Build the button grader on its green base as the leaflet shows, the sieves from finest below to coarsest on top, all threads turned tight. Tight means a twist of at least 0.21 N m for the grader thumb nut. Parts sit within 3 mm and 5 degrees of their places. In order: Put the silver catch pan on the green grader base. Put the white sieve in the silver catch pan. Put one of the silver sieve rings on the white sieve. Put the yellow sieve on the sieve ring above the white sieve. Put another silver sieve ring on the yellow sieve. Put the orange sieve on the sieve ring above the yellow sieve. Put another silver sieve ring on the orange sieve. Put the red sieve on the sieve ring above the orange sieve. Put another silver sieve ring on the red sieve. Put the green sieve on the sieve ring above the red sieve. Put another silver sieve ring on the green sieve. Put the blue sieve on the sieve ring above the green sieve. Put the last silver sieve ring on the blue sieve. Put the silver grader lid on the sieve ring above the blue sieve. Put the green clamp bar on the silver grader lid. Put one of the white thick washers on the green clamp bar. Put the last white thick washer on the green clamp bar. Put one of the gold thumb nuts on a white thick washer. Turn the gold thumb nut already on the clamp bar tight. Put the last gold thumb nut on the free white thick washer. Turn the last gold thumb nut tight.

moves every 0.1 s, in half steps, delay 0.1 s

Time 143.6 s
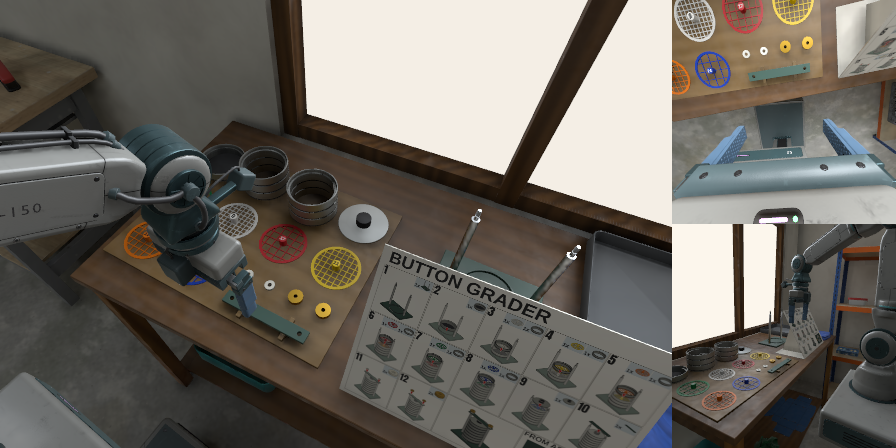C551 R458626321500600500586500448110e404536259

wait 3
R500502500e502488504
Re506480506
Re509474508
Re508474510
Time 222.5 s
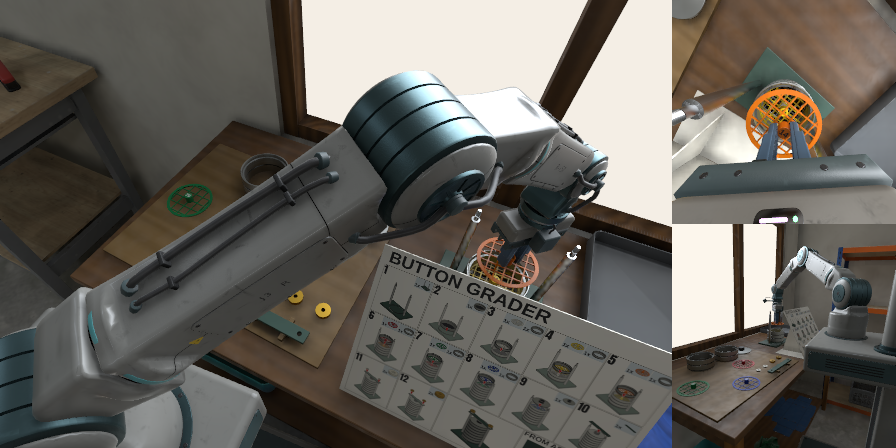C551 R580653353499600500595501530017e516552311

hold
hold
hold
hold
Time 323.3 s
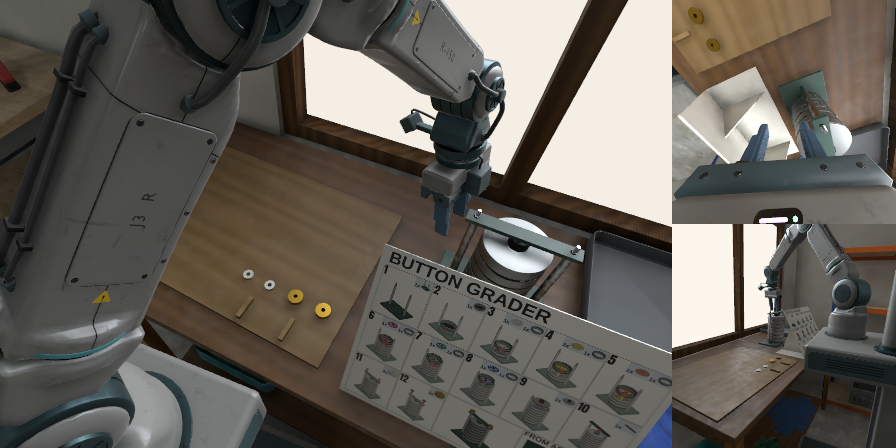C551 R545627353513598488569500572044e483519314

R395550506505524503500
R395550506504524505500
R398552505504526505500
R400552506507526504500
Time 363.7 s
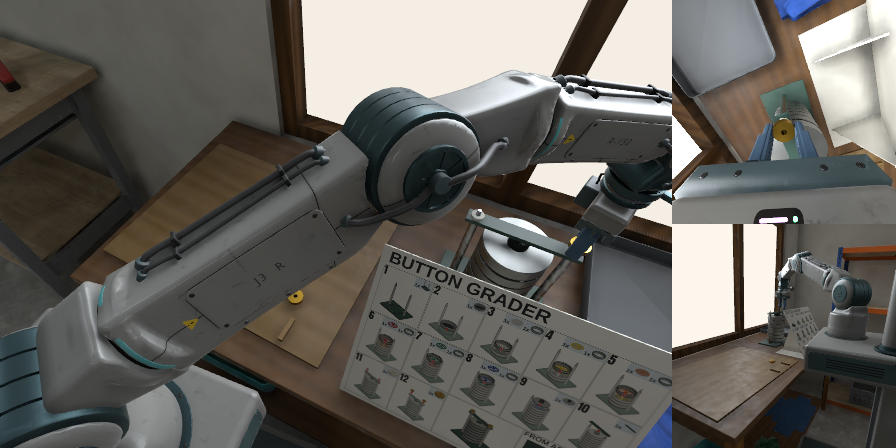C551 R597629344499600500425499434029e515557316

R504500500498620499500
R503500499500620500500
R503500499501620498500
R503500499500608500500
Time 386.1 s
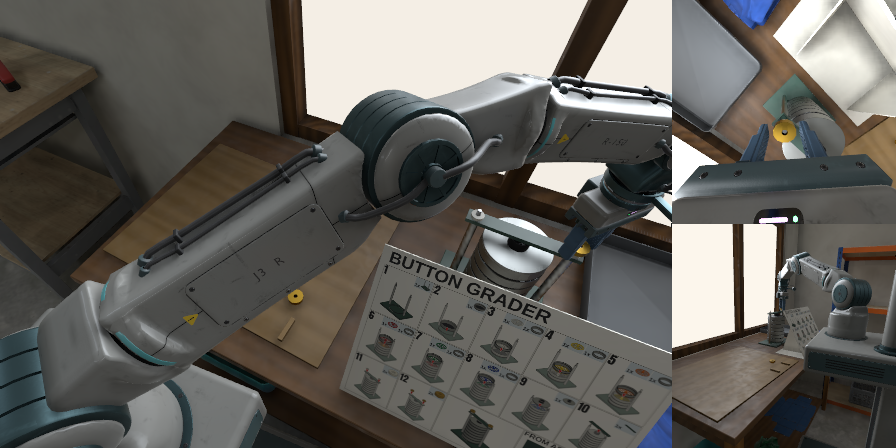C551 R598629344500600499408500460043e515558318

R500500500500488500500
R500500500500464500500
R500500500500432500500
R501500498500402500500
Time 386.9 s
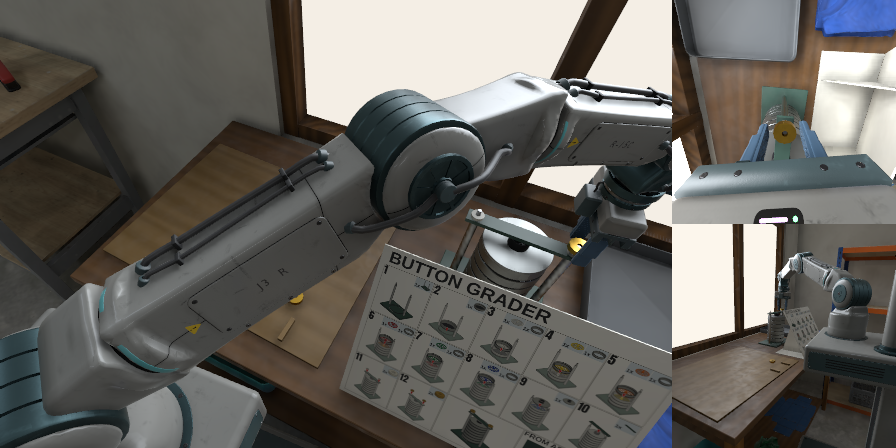C551 R598629344500600500480500402043e516557315

R501500498500376500500
R498500499500376500500
R498500499500376500500
R500500500498376499500
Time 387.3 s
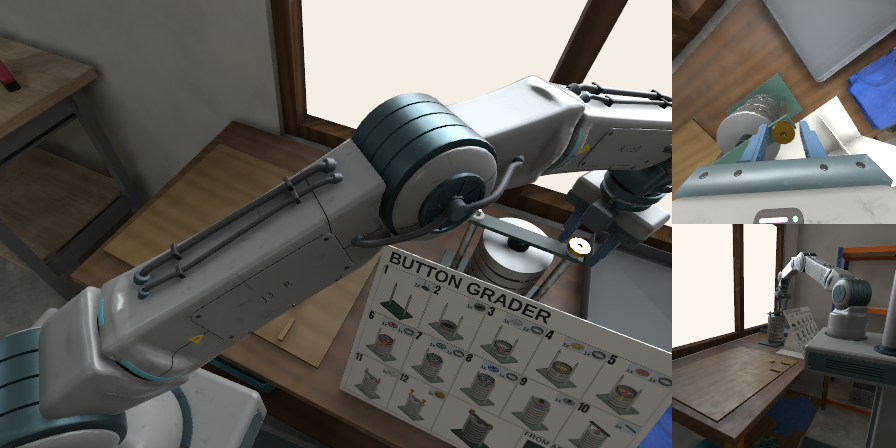C551 R598629344500600500563500422043e517556311

R500500500498376499500
R499500502500376500500
R500498500500376500500
R501500498500376500500
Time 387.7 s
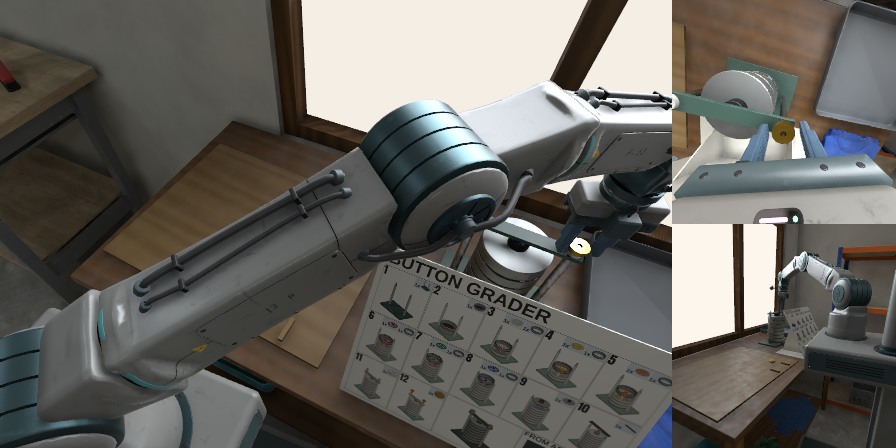C551 R598629344500600500600500498043e519556308

R500500500498376499500
R500500500498376499500
R500500500500388500500
R500500500500412500500
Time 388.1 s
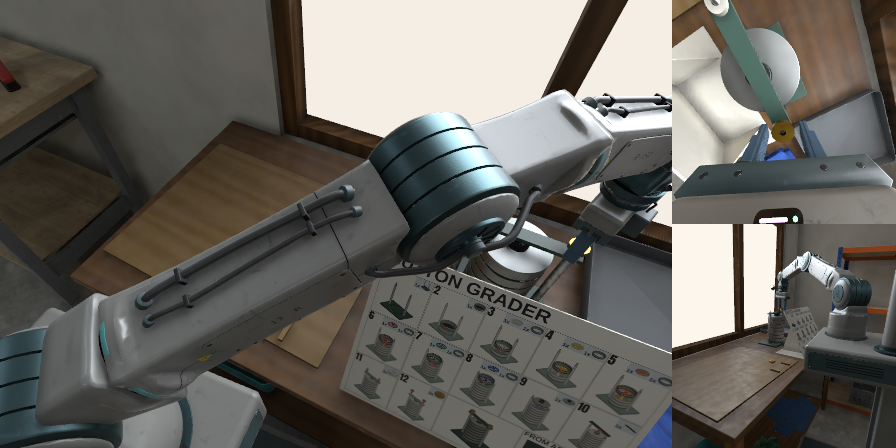C551 R598629344500600500566500575043e520556305

R500500500500444500484
R498500499500474500500
hold
R500500500
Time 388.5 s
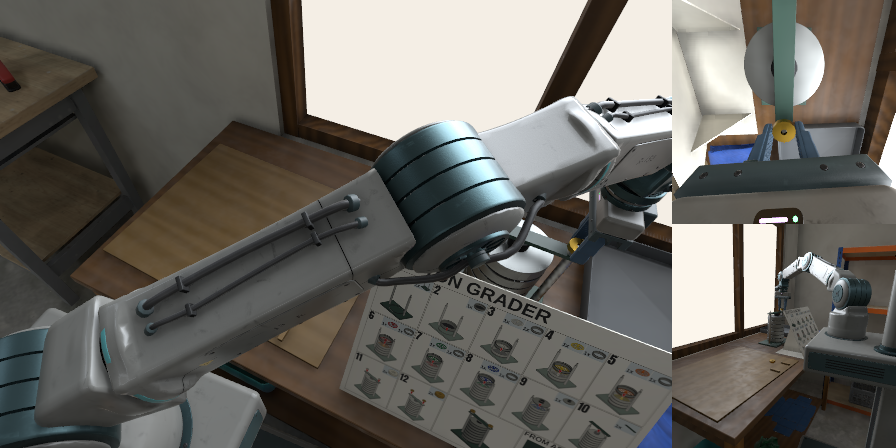C551 R598629343500600500537500593031e521557304

R500500500500512500493
R500500500500532500500
R499500502500560500490
R499500502500588500500
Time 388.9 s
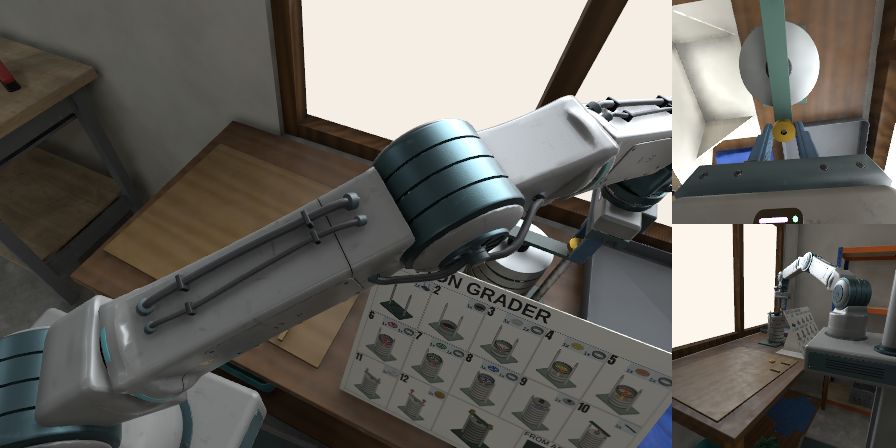C551 R598629343500600500550500586030e521557304

R499500502500606500490
R501500503500612500500
R502500501501614498500
R502498501501612498500
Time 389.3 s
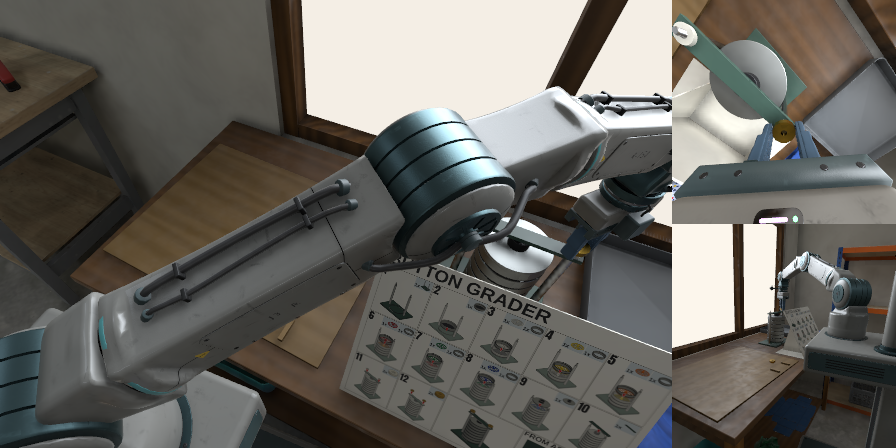C551 R598629343500600500595500532030e520556306

R502498501501612498490
R503498502500614500490
R502500501500602500490
R503500499500580500490
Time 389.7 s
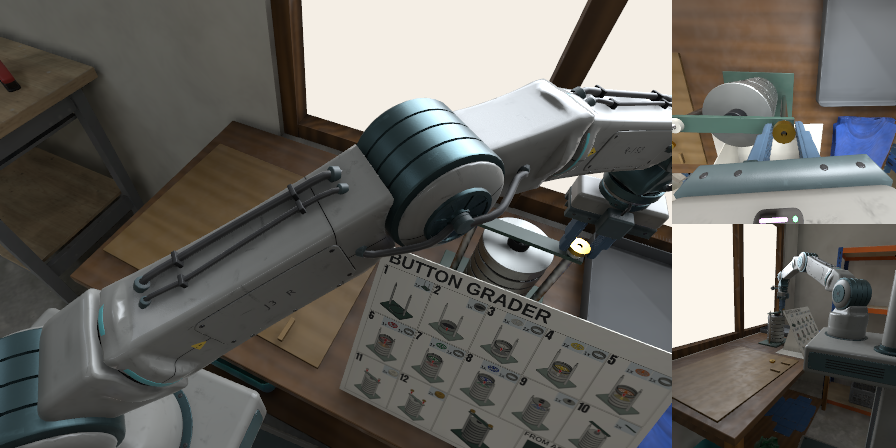C551 R598629344500600500590500456031e518556309

R501500498501552498470
hold
R501500498500508500500
hold
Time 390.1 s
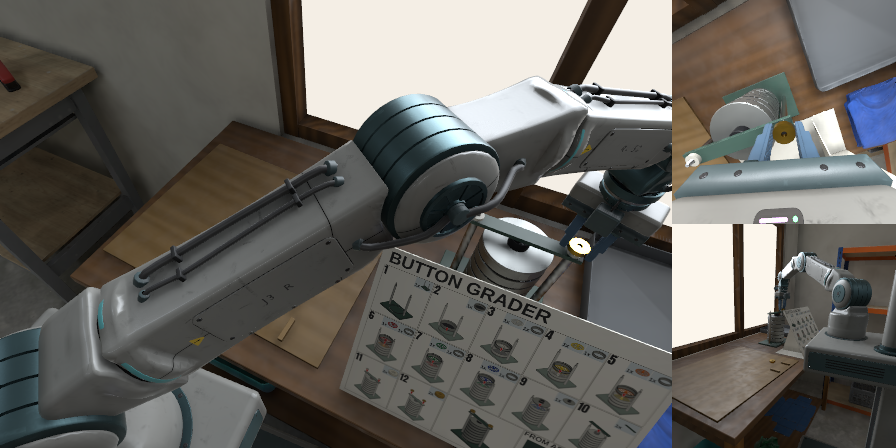C551 R598629344500600500572500431030e518556311

hold
hold
hold
R500500500500524500500
R500500500500550500500
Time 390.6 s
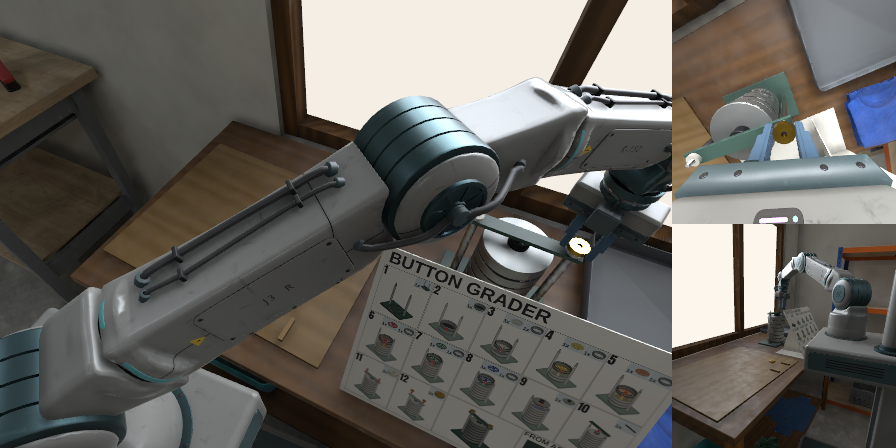C551 R598629344500600500572500430030e518556311

R500500500500580500500
R500500500500600500500
R500500500500610500500
R500500500500612500500
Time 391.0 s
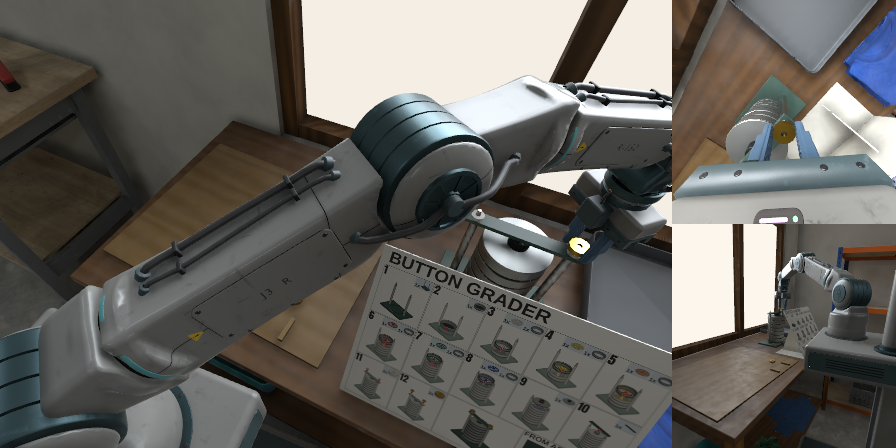C551 R598629343500600500522500402030e517557312

R499500502500612500500
R499500502500612500500
R499500502500614500500
R499500502503614499500
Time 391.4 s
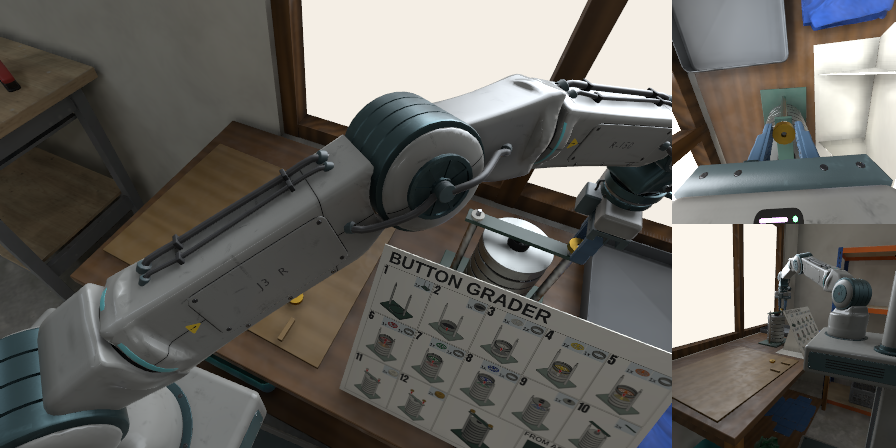C551 R598629343500600499447499415030e516558315

R498500503501614498500
R500498504500612500500
R501500503500614500500
R502500501501610498500
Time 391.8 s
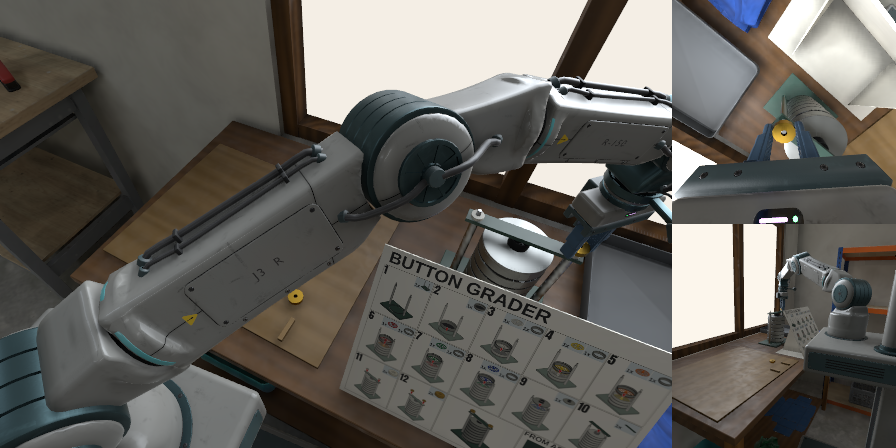C551 R598629343499600499403499478030e515558318

R502500501501592498500
R502500501500568500500
R502500501500538500500
hold
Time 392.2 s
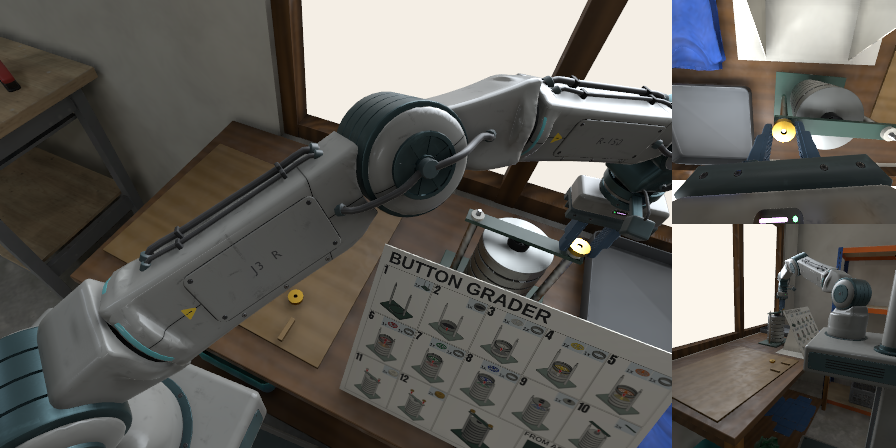C551 R598629344499600500406500534032e514559320

hold
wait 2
R501500498500500500512
hold
hold
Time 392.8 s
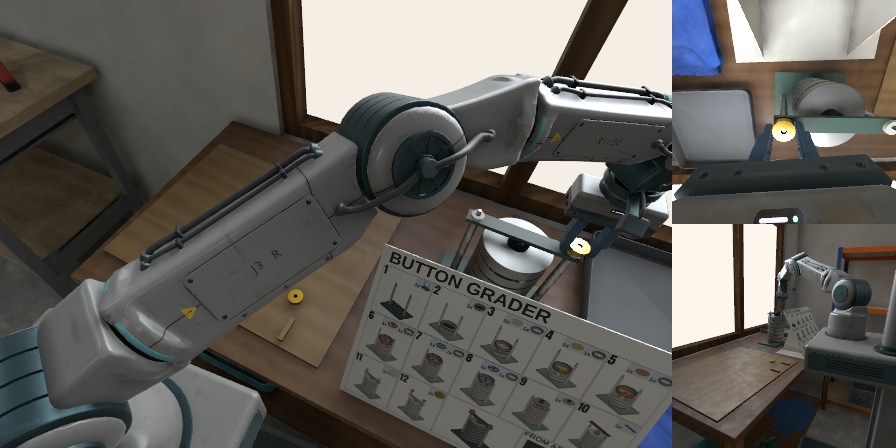C551 R598629344500600500407500537031e514559320

hold
R497500501500496500500
R497500501500476500500
R500498500500450500500
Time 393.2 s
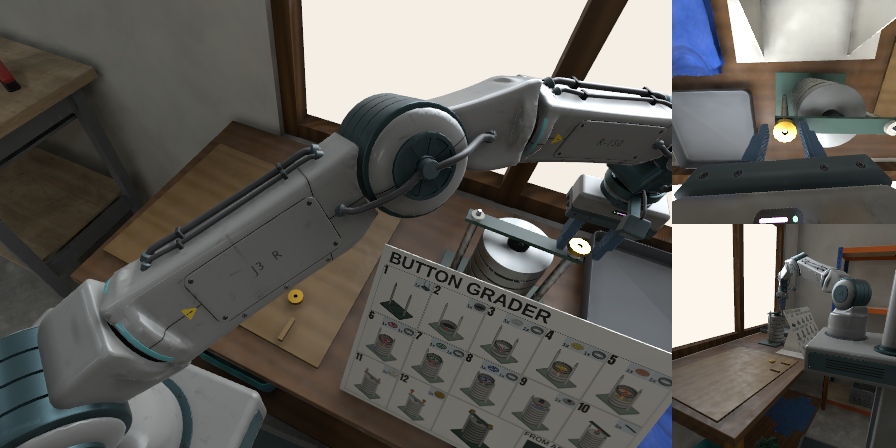C551 R598629343500600500407500536043e514559320

R500498500500418500500
R501500498500394500500
R500500500500382500500
R500500500500378500500
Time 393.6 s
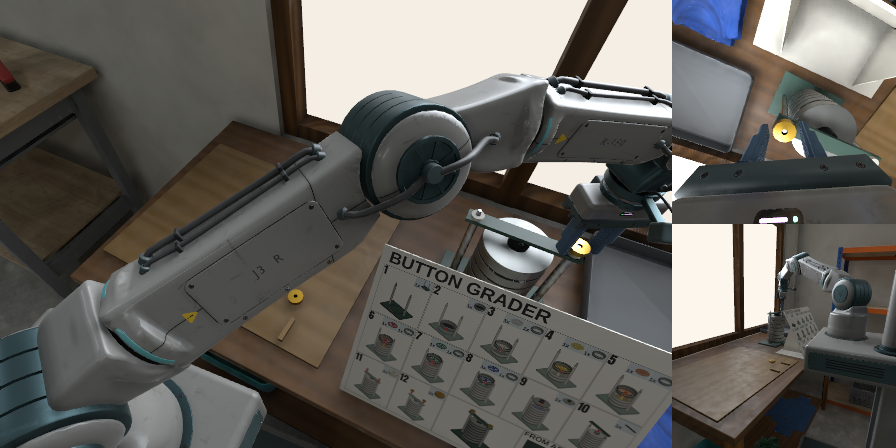C551 R598629343500600500401500485043e515558318

R500498500500378500500
R500500500500378500500
R500500500500378500500
R500500500500378500500
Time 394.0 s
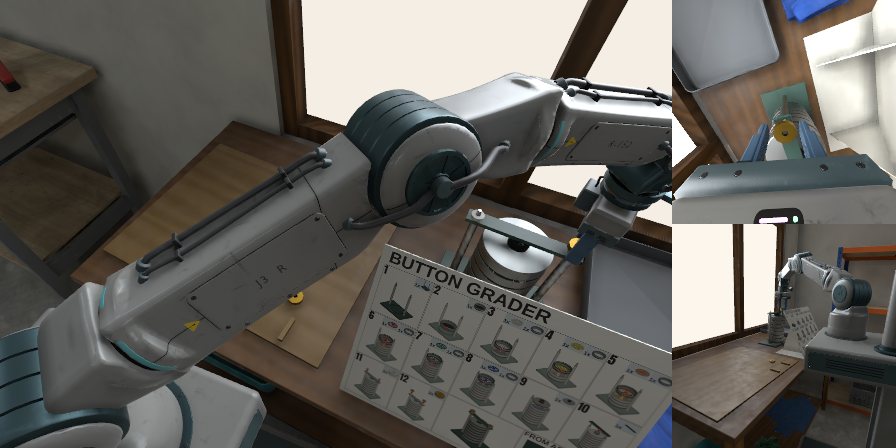C551 R598629343500600500446500416043e516557315

R500500500500378500500
R500500500500378500500e503498492
R500500500500378500500
R500500500498378499500
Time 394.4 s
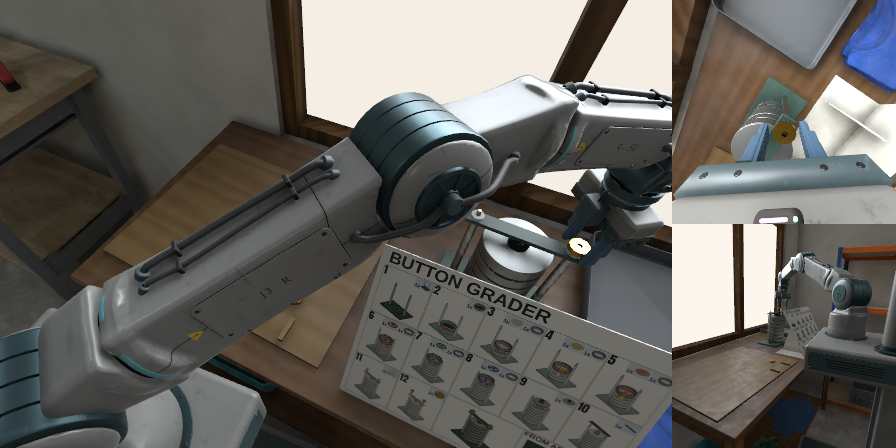C551 R598629343500600500529500404043e517557313

R500500500498378499500
R500498500500378500500
R498498499500380500500
R498500499500380500500
